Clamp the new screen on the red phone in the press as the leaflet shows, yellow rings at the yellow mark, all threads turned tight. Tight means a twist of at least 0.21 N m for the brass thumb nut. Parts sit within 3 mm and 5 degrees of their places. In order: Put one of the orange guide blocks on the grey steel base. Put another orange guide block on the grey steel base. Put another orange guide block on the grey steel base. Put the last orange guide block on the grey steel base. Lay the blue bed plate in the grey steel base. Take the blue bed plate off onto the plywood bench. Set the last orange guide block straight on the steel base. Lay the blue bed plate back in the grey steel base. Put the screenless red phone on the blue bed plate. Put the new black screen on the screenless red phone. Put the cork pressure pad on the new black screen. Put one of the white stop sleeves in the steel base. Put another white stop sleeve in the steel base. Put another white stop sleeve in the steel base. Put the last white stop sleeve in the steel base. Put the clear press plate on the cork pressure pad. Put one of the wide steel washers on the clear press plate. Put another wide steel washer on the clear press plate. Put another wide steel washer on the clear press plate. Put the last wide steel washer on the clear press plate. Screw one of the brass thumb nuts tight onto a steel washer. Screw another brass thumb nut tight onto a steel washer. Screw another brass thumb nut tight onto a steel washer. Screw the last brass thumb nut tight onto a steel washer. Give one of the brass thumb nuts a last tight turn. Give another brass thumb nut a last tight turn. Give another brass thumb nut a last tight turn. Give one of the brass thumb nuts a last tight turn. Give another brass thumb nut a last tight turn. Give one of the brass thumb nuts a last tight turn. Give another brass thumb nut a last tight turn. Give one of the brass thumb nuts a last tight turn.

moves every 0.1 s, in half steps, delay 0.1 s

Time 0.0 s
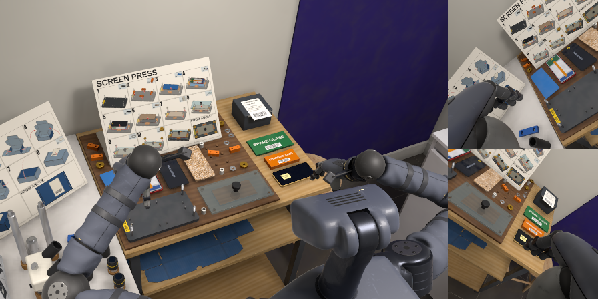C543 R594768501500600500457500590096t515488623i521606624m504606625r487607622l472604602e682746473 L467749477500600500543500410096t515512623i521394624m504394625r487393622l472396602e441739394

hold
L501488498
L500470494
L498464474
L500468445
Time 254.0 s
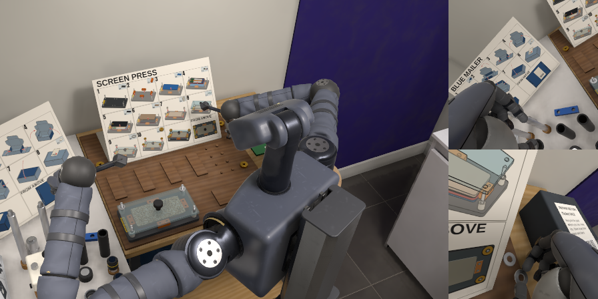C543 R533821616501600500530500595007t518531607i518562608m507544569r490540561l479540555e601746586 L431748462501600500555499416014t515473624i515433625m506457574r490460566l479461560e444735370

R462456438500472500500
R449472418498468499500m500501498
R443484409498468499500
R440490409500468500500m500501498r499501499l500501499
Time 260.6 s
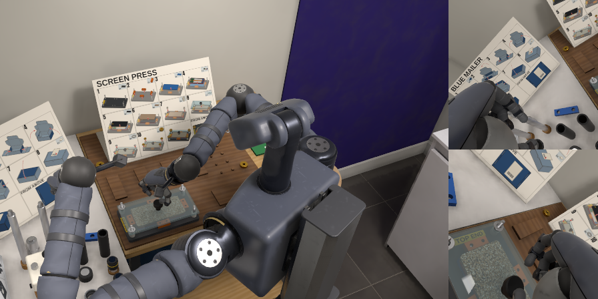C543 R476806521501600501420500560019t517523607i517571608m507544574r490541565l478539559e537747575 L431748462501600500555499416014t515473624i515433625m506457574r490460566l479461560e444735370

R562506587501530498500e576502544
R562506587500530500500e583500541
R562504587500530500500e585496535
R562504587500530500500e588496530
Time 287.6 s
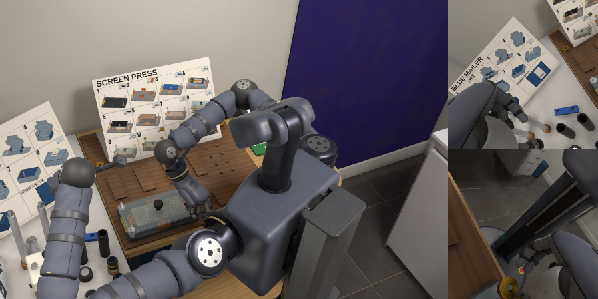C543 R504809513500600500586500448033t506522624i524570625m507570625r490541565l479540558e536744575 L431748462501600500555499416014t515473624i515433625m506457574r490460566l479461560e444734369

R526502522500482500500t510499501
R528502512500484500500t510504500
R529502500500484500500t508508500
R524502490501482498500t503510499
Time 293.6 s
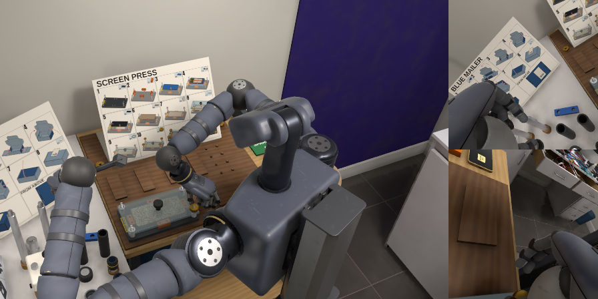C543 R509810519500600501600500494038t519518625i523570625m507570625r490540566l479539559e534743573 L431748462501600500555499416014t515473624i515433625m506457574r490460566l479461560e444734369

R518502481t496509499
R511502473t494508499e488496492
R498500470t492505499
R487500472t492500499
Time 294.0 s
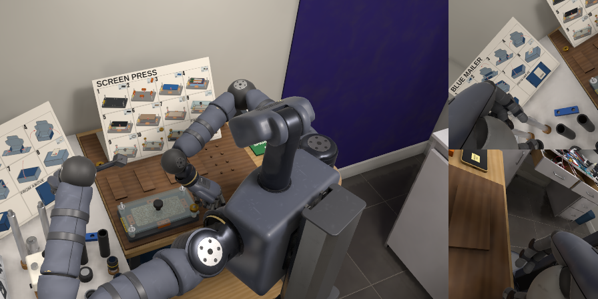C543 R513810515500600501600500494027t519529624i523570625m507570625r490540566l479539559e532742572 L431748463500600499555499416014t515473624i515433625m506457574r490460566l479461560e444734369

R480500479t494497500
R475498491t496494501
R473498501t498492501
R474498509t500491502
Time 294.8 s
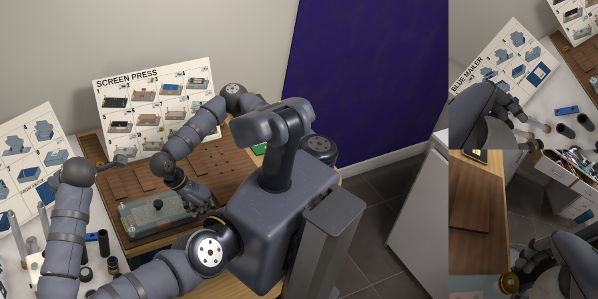C543 R503810513500600501600500494035t513520624i523570625m507570625r490540566l479539559e527743568 L431748462501600500555499416014t515473624i515433625m506457574r490460566l479461560e444734369

R499504516t501503500
Rt500504500
R500500500
hold
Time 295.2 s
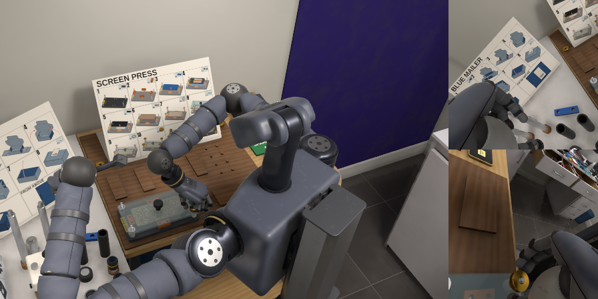C543 R502811516500600500600500494033t515522624i523570625m507570625r490540566l479539559e528744568 L431748462500600500555499416014t515473624i515433625m506457574r490460566l479461560e444734369

Rt500503500i500497500m499496500
Rt500505500i500495500m499495500
Rt500505500i500495500m500495500
Rt500505500i500495500m500495500
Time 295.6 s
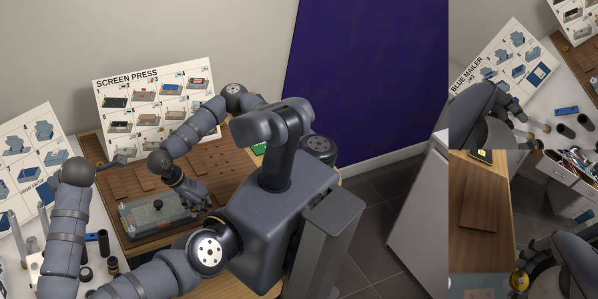C543 R502811516500600501600500494026t515526625i523567625m506566625r490540566l479539559e528744568 L431748462500600500555499416014t515473624i515433625m506457574r490460566l479461560e444734369

Rt500499500i500495500m500495500
Rt500499500i500495500m500499500
Rt500504499i500499499m500498499
Rt501511498i500498499m500497498r500500498l500501499
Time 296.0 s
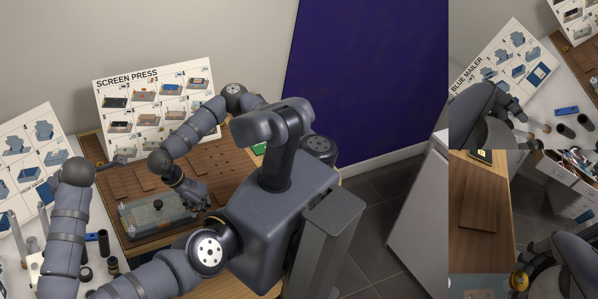C543 R502811516500600501600500494023t515525625i524563626m506564626r490540566l479539559e528744568 L431748462500600500555499416014t515473624i515433625m506457574r490460566l479461560e444734369

R497500501500504500500m500496498r500500497l501500497
R498500499500534500500i499497499e516502513
R501500498499570502500i499496499m500495498r500500497l501500497
R501500498499590502500i499495499m500494498r500500497l501500497e558504543
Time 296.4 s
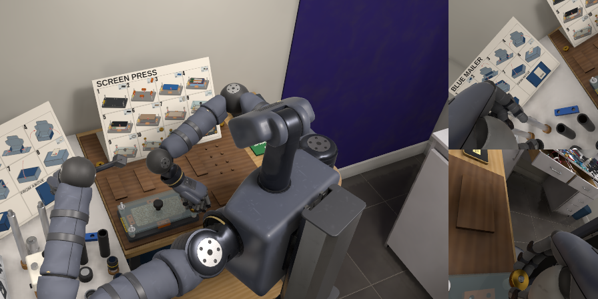C543 R502811516500600501597500477021t515529625i524564626m506565626r490540563l479539557e532744572 L431748462501600500555499416014t515473624i515433625m506457574r490460566l479461560e444733369

R501500498497594501500
R499500497498594499500t502509497r500500497l500500498e570506542
R499500497500594500500t503511497i499495498m499493498l500500498
R498500499499594502500t504512497r500501497l500501498e576492537
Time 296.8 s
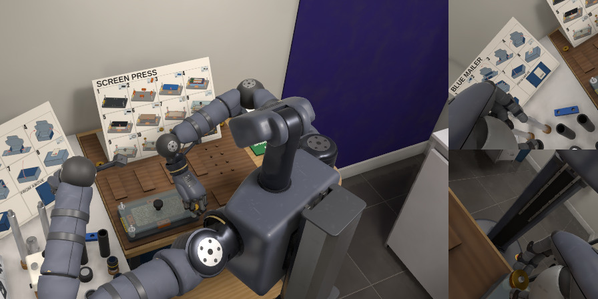C543 R502811516500600500560500420021t513528624i524564626m507564625r491540560l479539554e546745580 L431747463500600500554499416014t515473624i515433625m506457574r490460566l479461560e444733369

R502500501499594502500t505513497i498494498
R502500501500594500500t507513497m500496498l500501499
R502500501500592500500r499501498l500501499
R504500501500586500500e559470516
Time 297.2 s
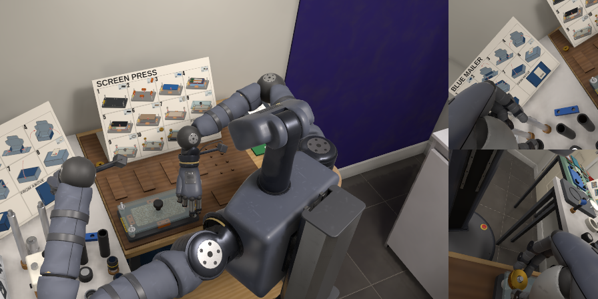C543 R502811516500600501494501400019t511529624i524564625m506562625r491541558l479540552e562743586 L431748462500600500555499416014t515473624i515433625m506457574r490460566l479461560e444735370

R504500501500580500500
R503500499499562502500t510512497i499493498m500496499r500502499l500501499
R504500498499532502500e512480501
Le498506503
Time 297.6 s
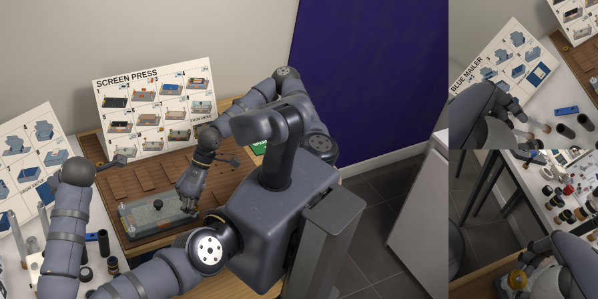C543 R501811516500600500446500416019t510529624i524564625m506562625r490543556l478541551e569737588 L431748462501600500555499416014t515473624i515433625m506457574r490460566l479461560e444733369

hold
hold
R501500498500500500500
hold
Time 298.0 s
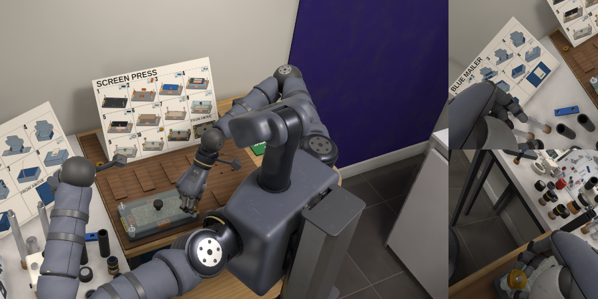C543 R501811516499600499445499417020t513528624i524564625m506562625r490543556l478542551e570737588 L431748463501600500555499416014t515473624i515433625m506457574r490460566l479461560e444734369

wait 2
Rt506508498i499495498m500498499
R505500496t501502500i500499500m500499500
R505500496503498499500t500499500i500501500m500501500
Rt500498500i500503500m500503500
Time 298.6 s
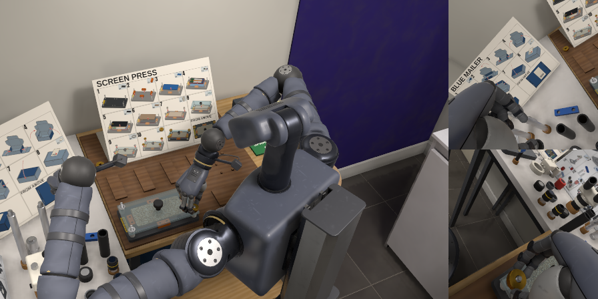C543 R501811516499600499444499417021t512527624i524564625m506562625r490543556l478542551e570737587 L431748463501600500555499416014t515473624i515433625m506457574r490460566l479461560e444734369

R504502498501498498500t501497500i500504500m500504500
Rt501496500i500506500m500507500r500499501l500500501
Rt502493500i500507500m500509500r500498504l500499503
Rt502496500r500499503l501497504
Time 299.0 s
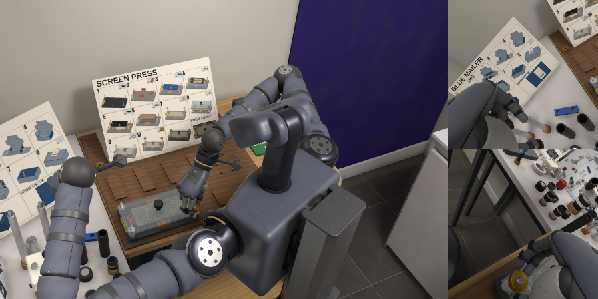C543 R502811515500600500445499417030t513523624i524569625m506568625r490543556l478542551e569737587 L431748462500600500555499416014t515473624i515433625m506457574r490460566l479461560e444734369

Rr500498506l500499504
Rr500499504l500499503
Rr500500504l500500502
R500498500r500500503l500500502
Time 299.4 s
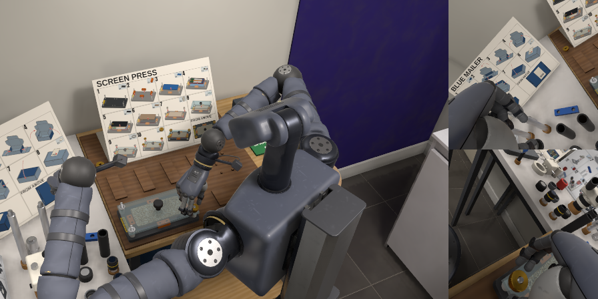C543 R502811515500600500445500417039t515520624i524573625m506573625r490541562l478540556e569737587 L431748462501600500555499416014t515473624i515433625m506457574r490460566l479461560e444734369

R500492500
R499480502500502500500r500500502l500500502
R487470508502508501500r500500502
R462474525502520504500
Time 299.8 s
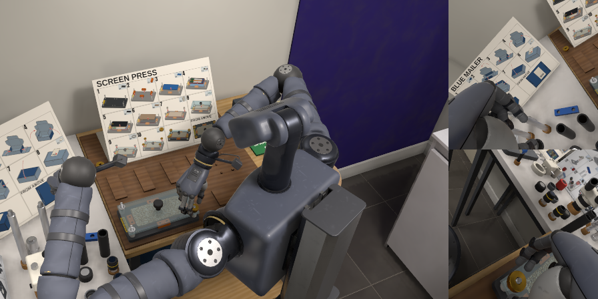C543 R502808516500600500444500417039t515520624i524573625m506573625r490541565l478540558e570735587 L431748462501600500555499416014t515473624i515433625m506457574r490460566l479461560e444734369

R436484539504530505500l501500501e483482496
R416496550506538506500e468482493
R406502557507542507500l501500501e461488490
R405504559508544506500
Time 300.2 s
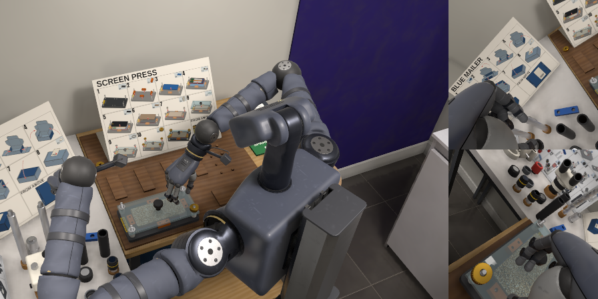C543 R487805525497600504426500433039t515520624i524573625m506573625r490541566l479539559e564732586 L431748462500600500555499416014t515473624i515433625m506457574r490460566l479461560e444733369

R403504558508544506500
R402504560508544506500
R402506560508544506500e443508481
R401504559511546505500e435508475
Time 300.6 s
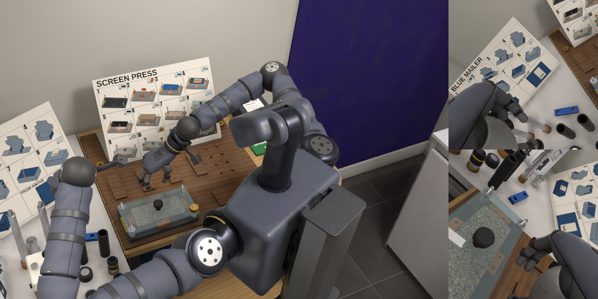C543 R466806538496599510408500460039t515520624i524573625m506573625r490541566l479539559e553733583 L431748462500600500555499416014t515473624i515433625m506457574r490460566l479461560e444734369

R401504559512546503500e429512469
R401506559511544502500e428512464
R402506560511544502500e424514456
R402506560511544502500e422514448
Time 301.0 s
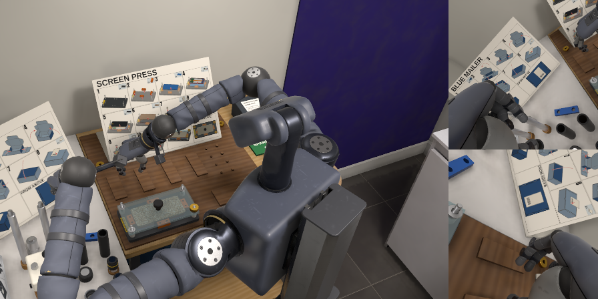C543 R445807551499598518400501492039t515520624i524573625m506573625r490541566l479539559e537735575 L431748462500600500555499416014t515473624i515433625m506457574r490460566l479461560e444733369

R404506556512544501500
R412508552510540499500
R426510542509532501500
R448516530507524500500
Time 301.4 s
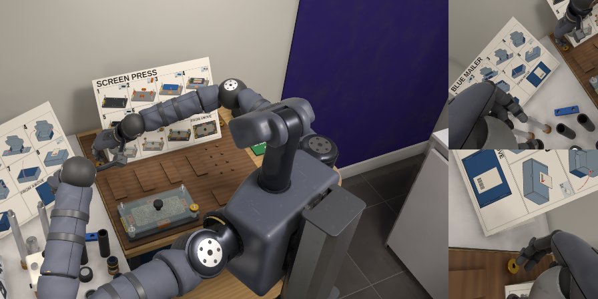C543 R425809563506597524403501522039t515520624i524573625m506573625r490541566l479539559e521741561 L431748462500600500555499416014t515473624i515433625m506457574r490460566l479461560e444734369

R471514519506516499500
R487510508504508501500
R496504502
hold
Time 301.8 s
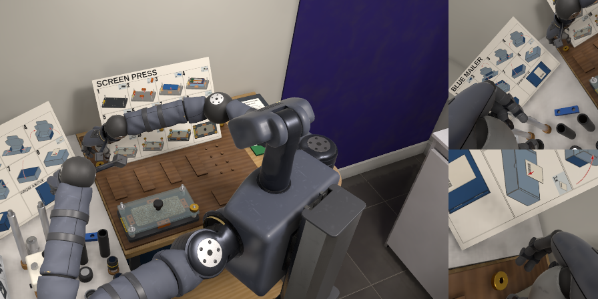C543 R420811566509596526405500532039t515520624i524573625m506573625r490541566l479539559e516744556 L431748462500600500555499416014t515473624i515433625m506457574r490460566l479461560e444734369

hold
R500526500e501530498
R500550500e505556496
R501550498e500552493
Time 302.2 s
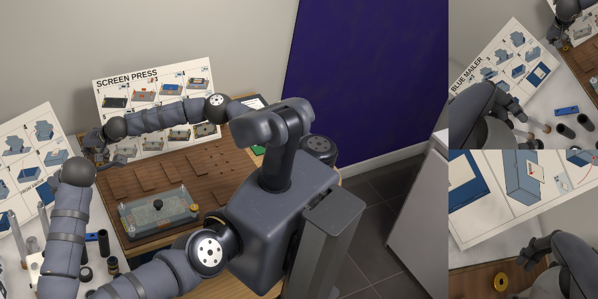C543 R420814566509596526405500532039t515520624i524573625m506573625r490541566l479539559e516750555 L431747462501600500555499416014t515473624i515433625m506457574r490460566l479461560e444733369

R500532500e503532495
R500518500e502520497
R502512501e501516498
R502506501
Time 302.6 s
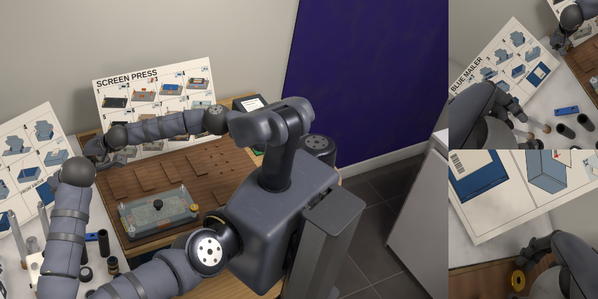C543 R419821566509596526405500532039t515520624i524573625m506573625r490541566l479539559e517755554 L431748462501600500555499416014t515473624i515433625m506457574r490460566l479461560e444734369

hold
hold
Rt500506500i500496500m500496500
R500502500498500499500
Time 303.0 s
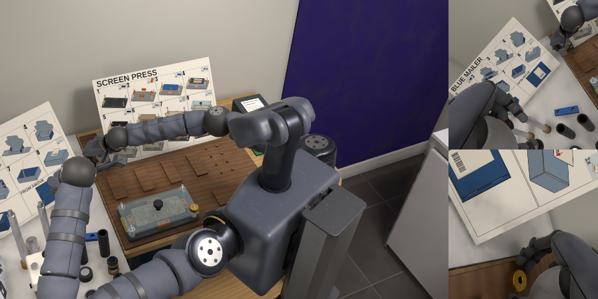C543 R420821566508596527405499532037t515521624i524573625m506573625r490541566l479539559e517755554 L431748462500600500555499416014t515473624i515433625m506457574r490460566l479461560e444734369

Ri500496500m500496500
Rt500505500i500495500m500495500
Rt500504500
Rt500505500i500495500m500495500
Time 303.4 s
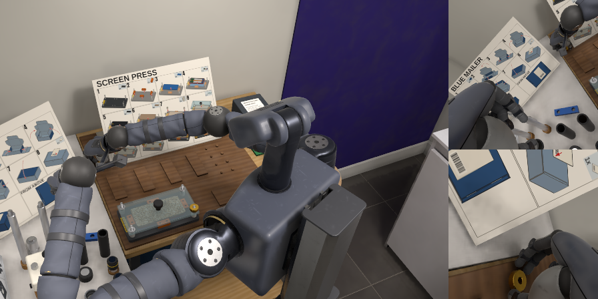C543 R419821566508596526405500532026t515527625i524569625m506567625r490541566l479539559e517755554 L431748462500600500555499416014t515473624i515433625m506457574r490460566l479461560e444734369

Rt500500499i500495500m500495500
Ri500495500m500501500
Ri500494500m500501500
Rt500499500i500494500
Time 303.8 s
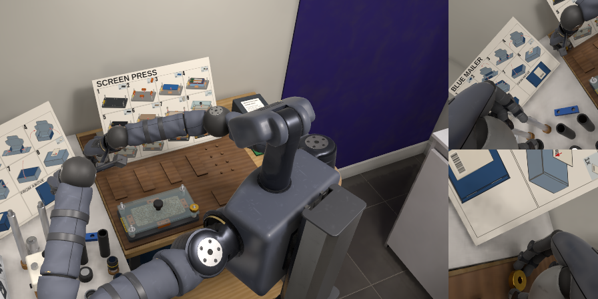C543 R419821566508596526405500532024t515527624i524565626m506566626r490541566l479539559e517755554 L431748462500600500555499416014t515473624i515433625m506457574r490460566l479461560e444734369

Ri500498500m500499500
Rt501506499i499497499m500496499r500500499
Rt502514497i499495498m500493498r500500497l500500497
Rt502517496i498491497m500492497
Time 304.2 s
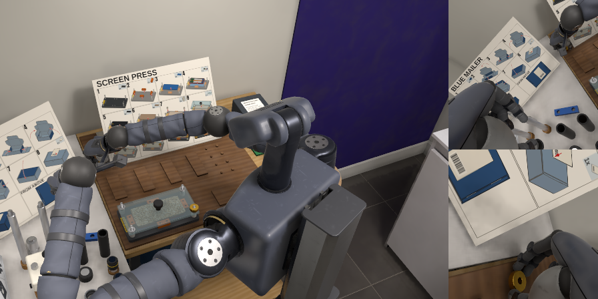C543 R419821566508596526405500532022t515527624i524564626m506565625r490541565l479539559e517755554 L431748462500600500555499416014t515473624i515433625m506457574r490460566l479461560e444734369

R503496499r500500497
R503482499t501516496i499489497m499491497r500500497l501500498e506502506
R506466492500488500500t500513496i499491497m499493497l501501498e519498522
R514460476500470500500t500511497i499493498m500495498r500500497l501501498e529490539
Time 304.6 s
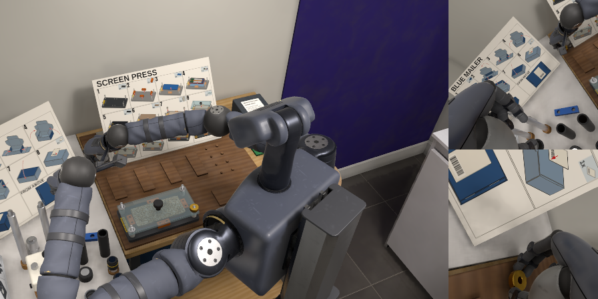C543 R420818565508596526404500529020t515528624i524562625m506563625r490541562l479540555e518756556 L431748462501600500555499416014t515473624i515433625m506457574r490460566l479461560e444734369

R524460461499454502500r500500497l500500498e542484552
R533468443497444501500t501514497i499493498m500495498l500500498e545484552
R540478433497440501500t502515496i499492498m499493498r499500497l500500498e544488546
R542484427497438498500t502517495l500501498
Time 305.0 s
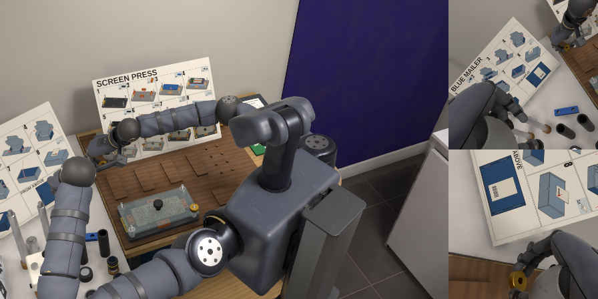C543 R426811554497596526400499491020t514528624i524562625m506564625r490540559l479540553e528752567 L431748462501600500555499416014t515473624i515433625m506457574r490460566l479461560e444734369

R542486427497438498500i498491497m500492497r500501498
R542488427496438499500l500501499
R541490429497438498500
R541488429497436498500r499501499
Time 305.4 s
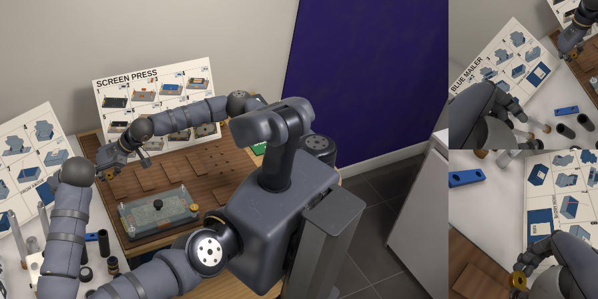C543 R435808538487597521415500447020t514528624i524562625m506564625r490541557l478541551e534753572 L431748462501600500555499416014t515473624i515433625m506457574r490460566l479461560e444734369

R539488427497436498500
R539488427497438498500
R538490432497442498500r500502499e496508495
R533490440497448498500
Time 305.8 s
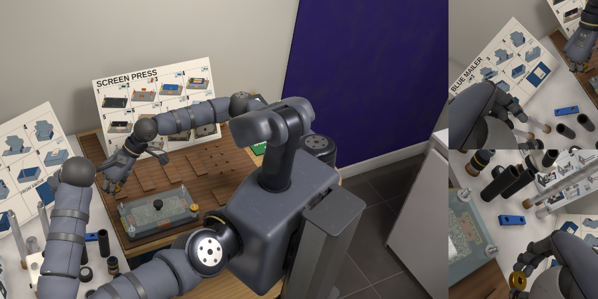C543 R443805523480597512447500415020t514528624i524562625m506564625r490542556l478542551e535754572 L431748462501600500555499416014t515473624i515433625m506457574r490460566l479461560e444733369

R524492453499460497500
R518494466499472497500
R511496481498482499500t502514497i499493498m499494498
R506500492t502511497i499494498m499495498
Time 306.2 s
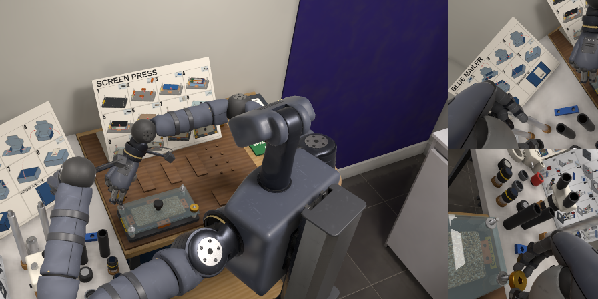C543 R447804515479597507467500405020t514528624i524562625m506564625r490543556l478542551e533756571 L431748462501600500555499416014t515473624i515433625m506457574r490460566l479461560e444733369

R501500498
Rm500495498
Rt501512497
R500500500
R499504497501500503500
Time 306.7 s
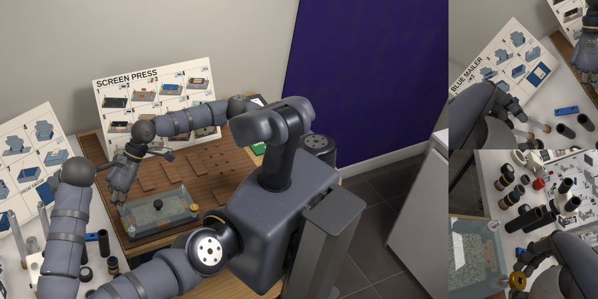C543 R447804515479597507468499405020t515528624i524563625m506563625r490543556l478542551e533756570 L431748462501600500555499416014t515473624i515433625m506457574r490460566l479461560e444733369

R499508497
R498512499
R500514500
R500516500
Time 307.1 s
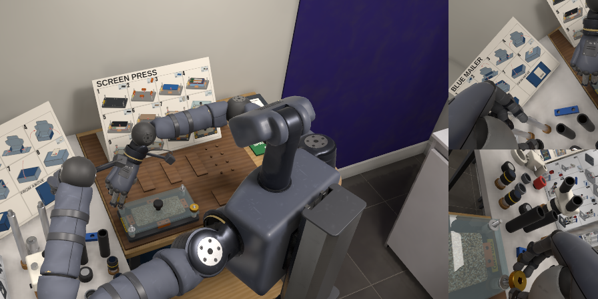C543 R446807514478597507468499405020t515528624i524563625m506563625r490543556l478542551e533757570 L431748462501600500555499416014t515473624i515433625m506457574r490460566l479461560e444733369

R500514500
R500512500
hold
R500502500
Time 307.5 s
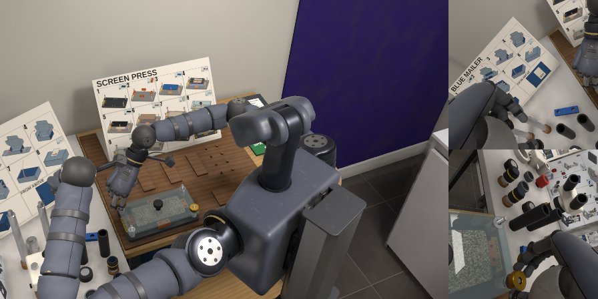C543 R447809515477597507468499405020t515527624i524562625m506563625r490543556l478542551e533759570 L431748462500600500555499416014t515473624i515433625m506457574r490460566l479461560e444733369

Rt500514496m500495498
Rt500512497m500496499
hold
R498502499500516500500
R498502499500546500500e508476513
R498502499502566501500t500513496m500495498e510478514
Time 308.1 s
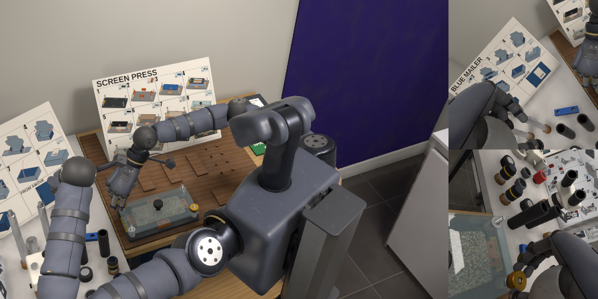C543 R447809515479597510454499411020t514527624i524562625m506563625r490543556l478542551e534757571 L431748462500600500555499416014t515473624i515433625m506457574r490460566l479461560e444733369

R498502499502572501500t500512497m500496498e506512502
R496502499500578500500t501512497
R494502501500584500500t502514496m500494497
R494500501502594501500t502516496i499493498m500493498
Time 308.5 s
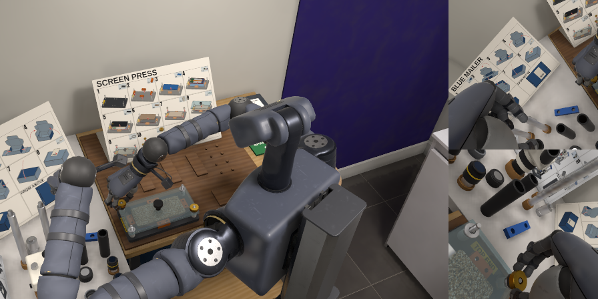C543 R446809514488597520413500450020t513528624i524562625m506563625r490543556l478542551e533759570 L431748462500600500555499416014t515473624i515433625m506457574r490460566l479461560e444733369

R493500503502606501500t502517496i499492498
R493500503501612503500
R495500504502612501500t502517495m500493497
R497500505502580501500
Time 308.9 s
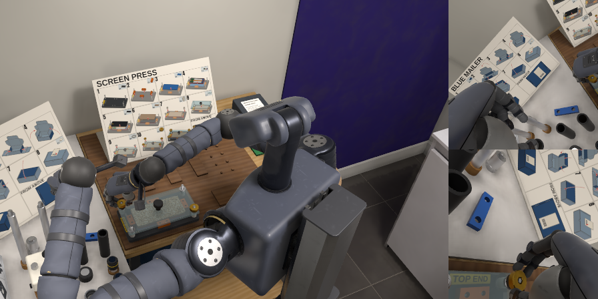C543 R446809515506597523404499527020t514528624i525562625m506563625r490543556l478542551e522765557 L431748462500600500555499416014t515473624i515433625m506457574r490460566l479461560e444733369

R499500504502536501500t502516495
R501500503i498493498
R501500503501500498500t503518495
Ri498492498
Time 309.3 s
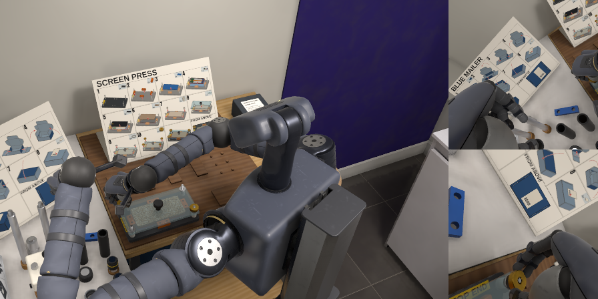C543 R446809515509597522409498542020t514528624i524562625m507563625r490543556l478542551e519766553 L431748462500600500555499416014t515473624i515433625m506457574r490460566l479461560e444733369

R500500500500500500500
hold
hold
hold
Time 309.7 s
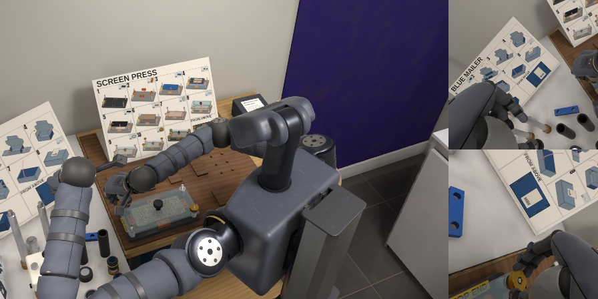C543 R446809515509597522409498543020t515528624i524562626m507563625r490543556l478542551e519766553 L431748462500600500555499416014t515473624i515433625m506457574r490460566l479461560e444733369

hold
Rt501509498i499496499m500497499
Rt501500500i500500501m500499500
Rt500498500i500502500m500501500
Rt500497500i500503500m500503500
Rt500497500i500504499m500504500
Rt500496500i500507500m500505500r500499502l500499502
Rt500498500m500504500r500498505l500499504
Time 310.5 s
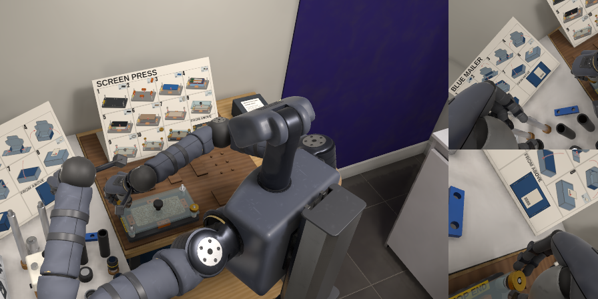C543 R446809515509597522409498542028t515524624i524566626m507567625r490543556l478542551e519766553 L431748462501600500555499416014t515473624i515433625m506457574r490460566l479461560e444733369

Ri499503500r500499504l500499503
Rt500501500r500498506l501499505
Rr500499505
R503500502487500506500l501499504
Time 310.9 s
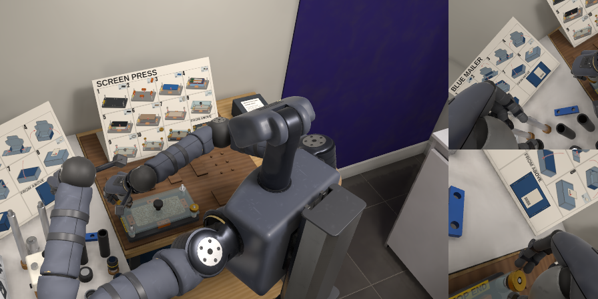C543 R446809515509597522409498542033t515523624i524570626m507570625r490541562l478540556e519766553 L431748462501600500555499416014t515473624i515433625m506457574r490460566l479461560e444733369

R506502506462498513500r500500502l500500502
R497502508459494514500r500500502
R478496500477488509500l500500501
R467494492493484503500
